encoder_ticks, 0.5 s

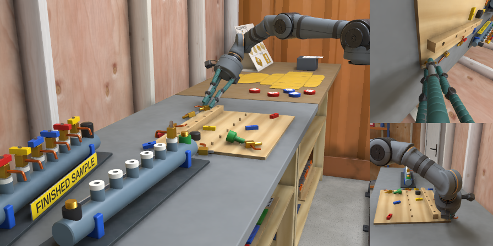R joints 14 14 78 39 20 91 69, 740 -88 38, 27 67 -69, -67 65 37, 21. Torso joints 732. Base. Camera 178 1396 397, 39 -88 -27, -92 -40 -2
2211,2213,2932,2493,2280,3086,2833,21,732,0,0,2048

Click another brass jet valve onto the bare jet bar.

2101,2304,2736,2685,2225,3001,2876,0,732,0,0,2048
